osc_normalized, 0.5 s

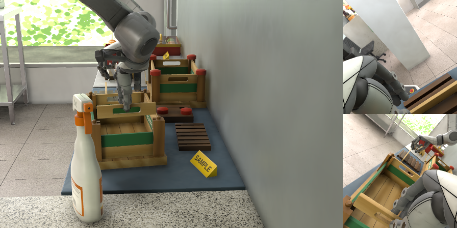R 427 -291 972, 0 7 -100, 7 99 8, 2, tips 17 41 134, 26 59 135, 8 59 135, -11 46 60. L 473 275 908, -8 0 -100, 99 -12 -8, 13, tips 16 -36 134, 25 -65 135, 7 -65 135, -11 -43 71. Base. Camera 229 -1400 1336, 26 91 -33, 96 -27 1

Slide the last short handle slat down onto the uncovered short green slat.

[0.000, 0.002, 0.000, 0.000, 0.000, 0.000, 1.00, 0.000, 0.000, 0.000, 0.000, 0.000, 0.000, 0.000, 0.000, 0.000, 0.000, 0.000, 0.000, 0.056, 0.215, -0.197, 0.000, 0.000, 0.000, 0.75, 0.000, 0.000, 0.000, 0.000, 0.000, 0.000, 0.000, 0.000, 0.000, 0.000, 0.000, 0.000, 0.000, 0.000, 0.000]
